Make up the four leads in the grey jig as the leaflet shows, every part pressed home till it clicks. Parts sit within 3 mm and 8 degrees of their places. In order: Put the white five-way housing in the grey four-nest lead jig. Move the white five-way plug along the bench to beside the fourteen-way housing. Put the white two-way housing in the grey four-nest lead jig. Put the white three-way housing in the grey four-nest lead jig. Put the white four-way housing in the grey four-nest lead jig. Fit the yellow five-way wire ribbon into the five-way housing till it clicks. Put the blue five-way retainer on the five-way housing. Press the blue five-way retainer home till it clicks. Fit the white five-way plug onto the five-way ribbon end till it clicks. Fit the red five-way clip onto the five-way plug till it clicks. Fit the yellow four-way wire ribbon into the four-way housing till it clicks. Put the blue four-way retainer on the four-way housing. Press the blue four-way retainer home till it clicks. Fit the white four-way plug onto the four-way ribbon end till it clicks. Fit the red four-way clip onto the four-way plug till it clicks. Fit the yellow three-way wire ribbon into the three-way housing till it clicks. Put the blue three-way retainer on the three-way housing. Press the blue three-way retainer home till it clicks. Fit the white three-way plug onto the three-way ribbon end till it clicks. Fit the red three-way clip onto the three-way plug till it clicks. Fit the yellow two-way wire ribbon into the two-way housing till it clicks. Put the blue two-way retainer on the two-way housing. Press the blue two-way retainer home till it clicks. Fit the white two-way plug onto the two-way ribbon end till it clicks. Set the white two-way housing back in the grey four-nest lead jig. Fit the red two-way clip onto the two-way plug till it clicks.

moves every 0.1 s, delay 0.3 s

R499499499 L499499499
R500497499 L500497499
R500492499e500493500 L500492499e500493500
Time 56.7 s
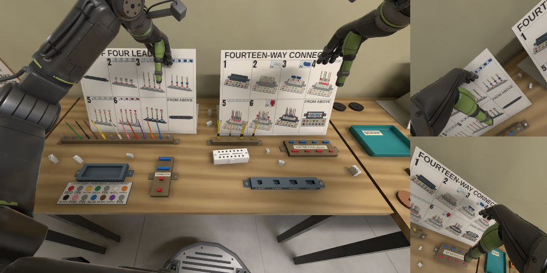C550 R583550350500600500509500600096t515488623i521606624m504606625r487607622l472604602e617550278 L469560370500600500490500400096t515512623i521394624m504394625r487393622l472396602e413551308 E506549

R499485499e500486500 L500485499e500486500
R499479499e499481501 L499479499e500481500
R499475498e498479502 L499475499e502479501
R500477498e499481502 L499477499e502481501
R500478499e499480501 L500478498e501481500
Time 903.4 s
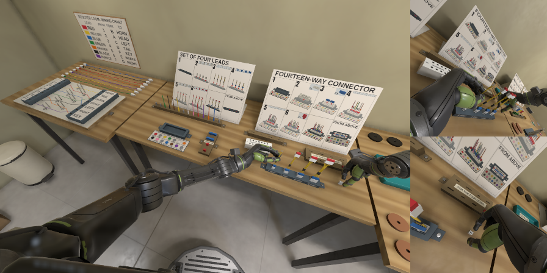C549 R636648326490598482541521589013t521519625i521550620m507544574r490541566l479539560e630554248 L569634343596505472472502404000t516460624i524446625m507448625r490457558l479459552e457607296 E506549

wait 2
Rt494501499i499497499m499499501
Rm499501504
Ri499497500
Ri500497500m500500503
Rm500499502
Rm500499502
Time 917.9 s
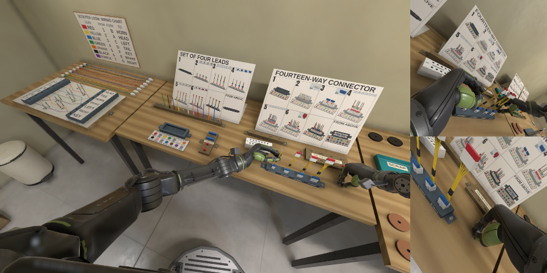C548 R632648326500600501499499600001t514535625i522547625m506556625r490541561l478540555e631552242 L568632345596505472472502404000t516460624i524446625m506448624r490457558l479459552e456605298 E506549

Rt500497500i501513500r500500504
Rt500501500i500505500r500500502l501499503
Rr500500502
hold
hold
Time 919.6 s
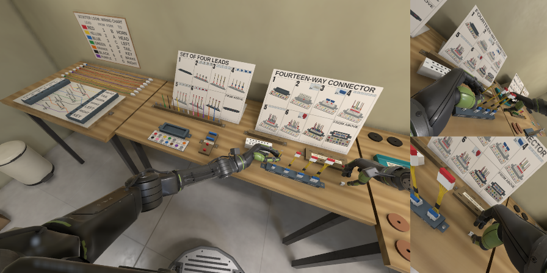C549 R634642324495600501520500598020t515529624i523564625m506565625r490540566l479539560e632554234 L569634343596505472472502404000t515460624i524446625m506448624r490457558l479459552e457607297 E506549

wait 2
Ri500501500
Rt500496501i500507502m500496498
Rt499483502i498520503m499485486
Rt500470501i497532500m500478466
Rt501468499i495531497m501483460
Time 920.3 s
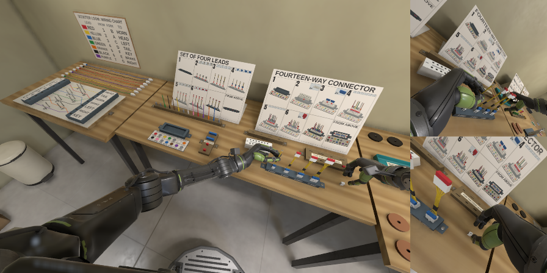C549 R634641324495600501523500597020t515529624i523565625m506565625r490540566l479539560e632554234 L569634343596505472472502404000t515460624i524446625m506448624r490457558l479459552e457607297 E506549

Rt501475497i494521496m501497469
Rt500486497m501500485
Ri497503499
Rm500500496
hold
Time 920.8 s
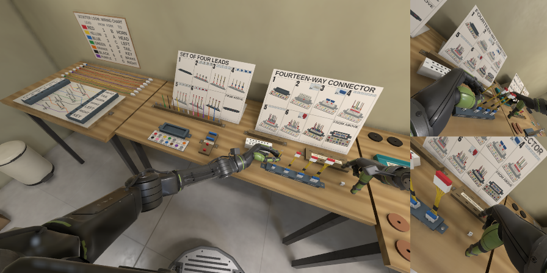C549 R634641324495600501523500597067t515492624i517604624m506543579r490540566l479539560e632554234 L569634343596505472472502404000t515460624i524446625m506448624r490457558l479459552e457607297 E506549

Rt500505501i500495501
Rt500512502i500484502
Rt500515501i500484501 Lt501494498
Rt500513500i500487500
Rt500510500i500489500
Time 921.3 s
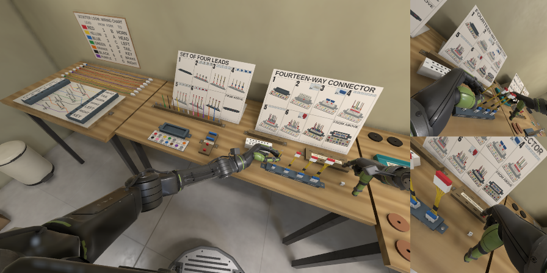C549 R634641324495600501523500597070t515489623i515604624m506544574r490540566l479539560e632554234 L569634343596505472472502404000t515460624i524446625m506448624r490457558l479459552e457607297 E506549

Rt500512500i500488500
Rt500513500i500488500
Rt500511500i500488500
Rt500509500i500488500
Rt500509500i500489500
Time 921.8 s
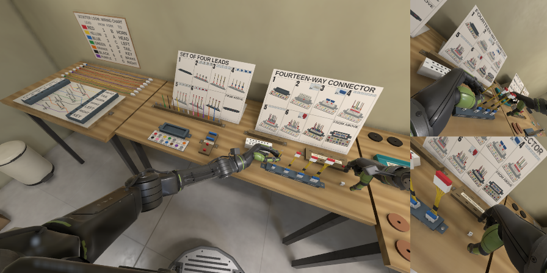C549 R634641324495600501523500597034t515512625i515578625m506544574r490540566l479539560e632554234 L569634343596505472472502404000t515460624i524446625m506448624r490457558l479459552e457607297 E506549

Rt500510500i500494500
Rt500501499i500497499
Rt500506498i501491498m500500499r500500499l500500499
Rt500502500i500498500m500500501r500500501l500501500
Rt501508499i501494499m500500499r500500499l500500499
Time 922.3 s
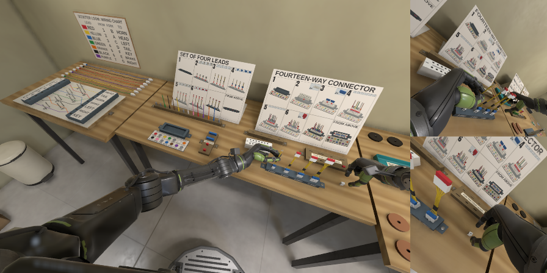C549 R634641324495600501523500597012t515527625i516563626m506544574r490540566l479539560e632554234 L569634343596505472472502404000t515460624i524446625m506448624r490457558l479459552e457607297 E506549

Rt501513497i501490496m500500497r500500497l500500497
Rt500499500i500501500m500500501r500500501l500500501
Rt500502500i500499500m500499500r499500500l501500500
Rt499493502i498509503m500500502r500500502l500500502
Rt500501500i500501500m500500499
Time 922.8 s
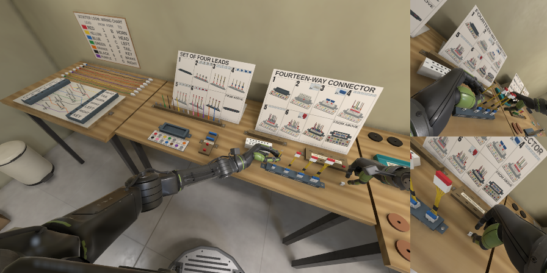C549 R634641324495600501523500597000t516537622i517552622m506544572r490540564l478539557e632554234 L569634343596505472472502404000t515460624i524446625m506448624r490457558l479459552e457607297 E506549

Rt499498501i499506501m500500501l500500501
Rt500499501
hold
hold
hold
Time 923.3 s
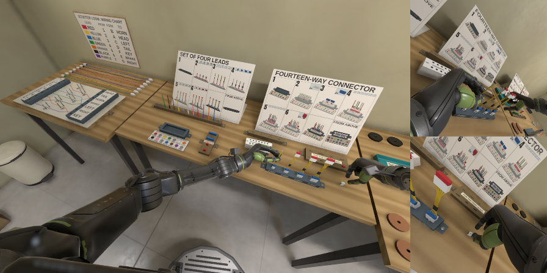C549 R634641324495600501523500597003t515533624i516558624m506543574r490540566l478539560e632554234 L569634343596505472472502404000t515460624i524446625m506448624r490457558l479459552e457607297 E506549

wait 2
R499499499
R498500499
R498502499
R498502499
R499503499
R499503499
R499503499
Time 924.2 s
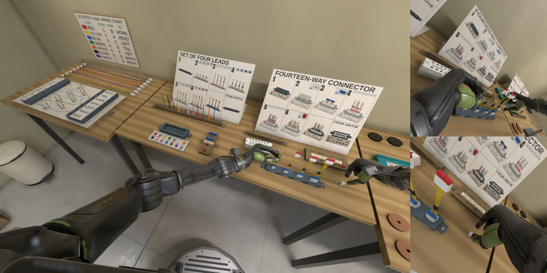C549 R634642324495600501523500597006t515532625i515561625m506543575r490540566l479539560e632554234 L569634343596505472472502404000t515460624i524446625m506448624r490457558l479459552e457607297 E506549

R499503499
R499504499
R499505499
R499505499
R498504499
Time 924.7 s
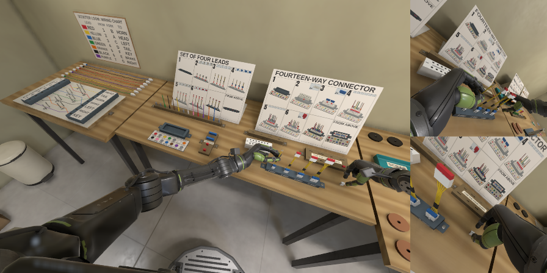C549 R634644324495600501523500597006t515532625i515561625m506543575r490540566l479539560e632554235 L569634343596505472472502404000t515460624i524446625m506448624r490457558l479459552e457607297 E506549

R498503499
R499503499
R499502499
R499502499
hold
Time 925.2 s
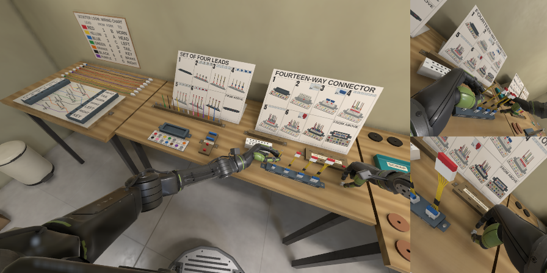C549 R634648324495600501523500597006t515532625i515561625m506543575r490540566l479539560e631555237 L569634343596505472472502404000t515460624i524446625m506448624r490457558l479459552e457607297 E506549

R498500500
hold
hold
hold
hold
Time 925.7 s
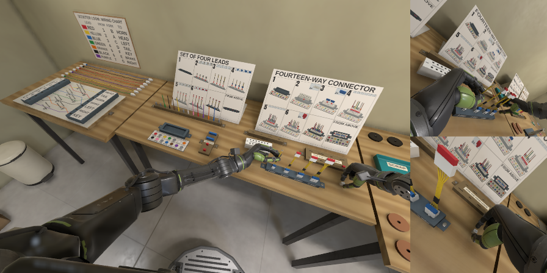C549 R634649324495600501523500597006t515532625i515561625m506543575r490540566l479539560e631555238 L569634343596505472472502404000t515460624i524446625m506448624r490457558l479459552e457607297 E506549

hold
R499498499
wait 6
R499500499
R498502499
R498502499
R498501499
hold
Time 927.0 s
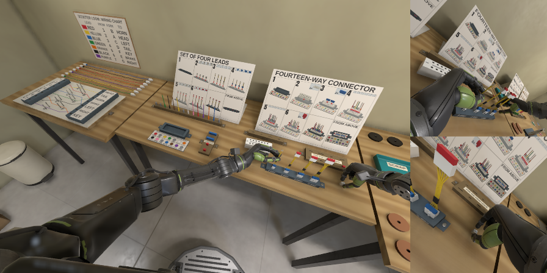C549 R635649324495600501523500597006t515532625i515561625m506543575r490540566l479539560e631555238 L569634343596505472472502404000t515460624i524446625m506448624r490457558l479459552e457607297 E506549

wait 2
Rt500506500i500497501
hold
Rt500506500i501495500
Rt500506500i501493500
Rt500504500
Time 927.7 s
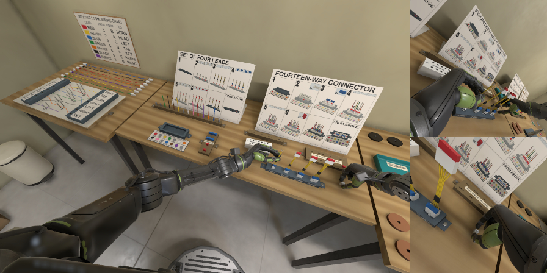C549 R634650324495600501523500597005t515533625i515561626m506543575r490540566l479539560e631556239 L569634343596505472472502404000t515460624i524446625m506448624r490457558l479459552e457607297 E506549

Rt501505498i501494498m500500499l500500499
R499499499t501508496i502492496m500500497r500500497l501500497
Ri501493496
Rt500512497i501490497m500500497r500500497l501501497
Rt501510498m500500497r500500497l500500498
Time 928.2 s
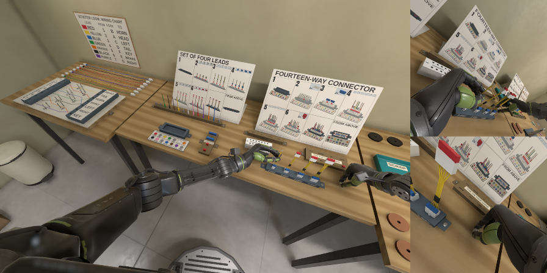C549 R634650324495600501523500597000t515537625i516557627m506543574r490540566l478539560e631556239 L569634343596505472472502404000t515460624i524446625m506448624r490457558l479459552e457607297 E506549

Rt501510498i502489497m500500497r500500497l500500498
Rm500500497r500500497l500500498
hold
Rm500500497r500501498l500501498
hold
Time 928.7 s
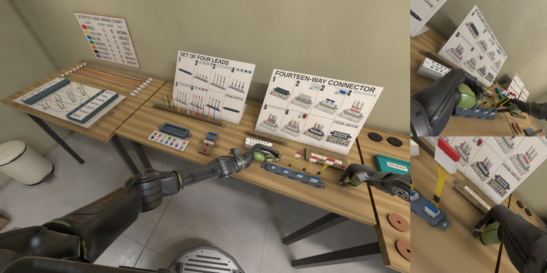C549 R634650324495600501523500597000t515539625i516557626m506543569r490540561l479539555e631556239 L569634343596505472472502404000t516460624i524446625m506448624r490457558l479459552e457607297 E506549

hold
Rt502510497m500501498r499501499l500501499
hold
hold
hold
hold
